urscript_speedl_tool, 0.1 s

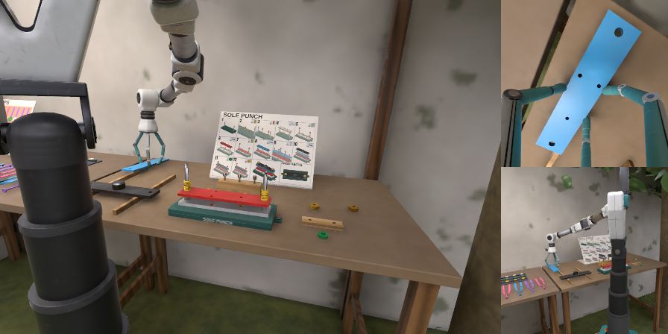R -456 333 1109, -2 100 -6, 97 1 -24, 69, tips 0 -42 199, 31 23 198, -34 24 199. Base. Camera 351, 1 29 96, 100 -4 0

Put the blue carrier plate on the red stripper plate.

speedl(in_tool([-0.008, 0.000, -0.030, 0.00, 0.00, 0.00]), a=5)
rq_move(177)
set_thumb([0.000, 0.000, 0.000])
set_index([0.017, 0.001, 0.005])
set_middle([-0.015, 0.002, 0.002])
set_base([0.000, 0.000, 0.00])
